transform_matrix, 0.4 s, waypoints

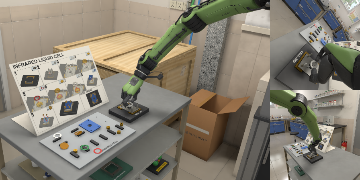R 100 -657 44, -3 -22 -98, 100 -4 -3, 15, tips 17 26 107, 17 67 108, 6 45 63, -10 43 56. Base. Camera 1070 -47 658, -78 -47 -42, -54 84 7
matrix: 0.032 0.999 -0.034 0.100 0.976 -0.039 -0.216 -0.657 -0.217 -0.026 -0.976 0.044; gripper: 0.015; thumb: 0.017 0.026 0.107; index: 0.017 0.067 0.108; middle: 0.006 0.045 0.063; ring: -0.010 0.043 0.056
base: 0.000 0.000 0.000

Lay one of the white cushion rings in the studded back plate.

matrix: 0.037 0.999 -0.014 0.100 0.967 -0.040 -0.251 -0.657 -0.251 -0.004 -0.968 0.031; gripper: 0.000; thumb: 0.017 0.031 0.105; index: 0.018 0.061 0.106; middle: 0.006 0.046 0.062; ring: -0.010 0.042 0.057
